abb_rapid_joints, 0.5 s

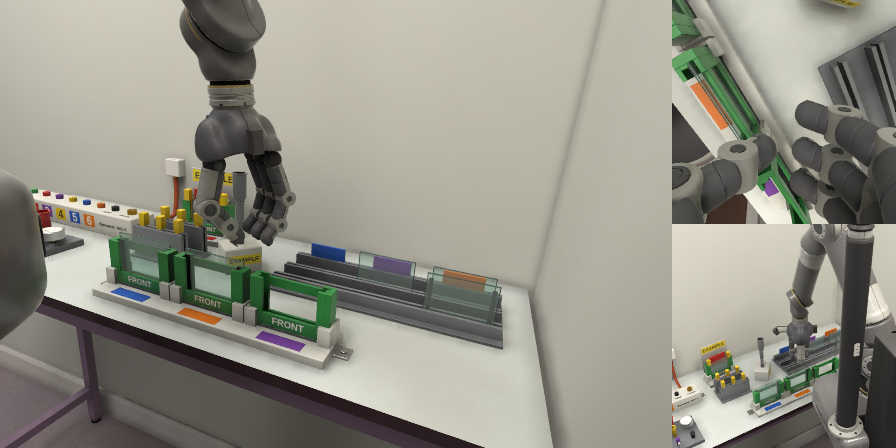R joints -41 21 -25 132 6 28 12, 463 118 139, 11 -3 -99, 97 -23 12, 11, tips 0 -18 175, 30 17 178, 0 17 178, -30 17 177. Torso joints 820. Camera 98 -325 328, 76 58 -30, 62 -78 7
MoveAbsJ [-41.5,21.1,-25.1,131.5,6.3,27.7,12.5], vmax, fine, tool0;
g_MoveTo 11.5;
Set_thumb [0.0,-18.3,174.5];
Set_index [30.3,16.8,177.6];
Set_middle [0.0,16.5,177.6];
Set_ring [-30.3,16.7,177.5];
Set_torso [819.8];

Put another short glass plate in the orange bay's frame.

MoveAbsJ [-45.3,33.2,-39.0,118.1,13.0,41.8,45.4], vmax, fine, tool0;
g_MoveTo 13.4;
Set_thumb [0.0,-19.3,175.2];
Set_index [30.3,17.3,177.8];
Set_middle [0.0,17.1,177.8];
Set_ring [-30.3,17.4,177.6];
